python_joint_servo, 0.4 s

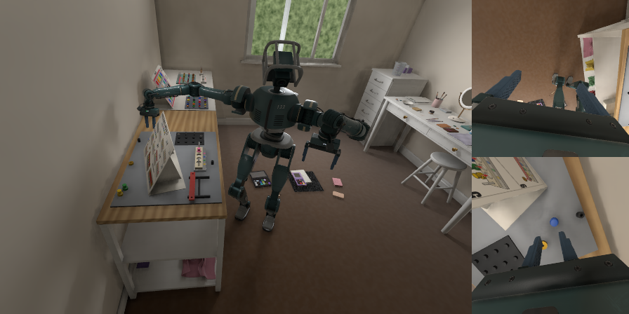R joints 73 92 -73 56 -81 85 -51, 325 -719 128, 17 6 -98, 27 -96 -1, 34. L joints 109 52 -81 83 100 -115 34, 479 327 318, 0 0 -100, 0 -100 0, 110. Torso joints 331. Base. Camera 1379 285 906, -76 -28 -59, -40 92 7
right.servo_j([1.279, 1.612, -1.277, 0.985, -1.415, 1.476, -0.899])
right.gripper.move(0.034)
left.servo_j([1.903, 0.913, -1.414, 1.452, 1.738, -2.007, 0.593])
left.gripper.move(0.110)
torso.move(0.331)
base.move(0.000, 0.000, 0.000)

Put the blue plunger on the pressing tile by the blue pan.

right.servo_j([1.183, 1.526, -1.341, 0.868, -1.333, 1.335, -0.959])
